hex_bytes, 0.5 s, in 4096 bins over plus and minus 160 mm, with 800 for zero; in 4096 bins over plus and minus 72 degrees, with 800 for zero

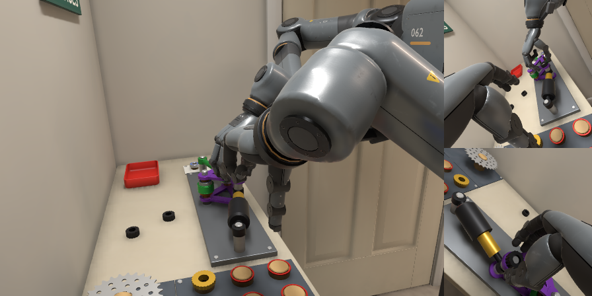R 19 291 700, 0 100 0, -93 0 -37, 39, tips 17 19 123, 26 74 125, 6 75 125, -13 40 67. L 36 204 424, -12 94 31, 35 34 -87, 96, tips 17 13 122, 29 -106 123, 6 -107 125, -13 -40 67. Base. Camera 395, -2 31 95, 100 5 0

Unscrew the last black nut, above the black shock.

800800800800800800B098017F98027F678B80180082E801800800800800800800800800800000800800800800800800800800800800800800800800800
